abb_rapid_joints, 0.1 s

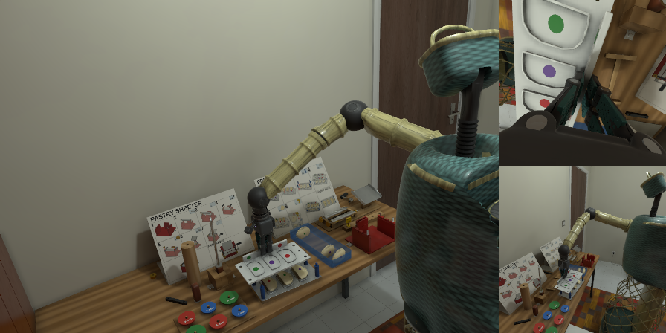R joints 107 -10 59 87 111 60 -1, 630 307 153, 1 -2 -100, 100 -5 1, 9. Torso joints 741. Base. Camera -507 886 1046, 83 -41 -39, -48 -87 -11
MoveAbsJ [106.7,-9.6,59.3,86.7,110.5,60.0,-1.1], vmax, fine, tool0;
g_MoveTo 8.8;
Set_torso [741.1];
Set_base [0.0,0.0,0.0];

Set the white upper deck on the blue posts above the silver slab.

MoveAbsJ [106.5,-11.2,59.0,89.5,109.7,58.1,4.6], vmax, fine, tool0;
g_MoveTo 0.0;
Set_base [0.1,0.0,0.0];
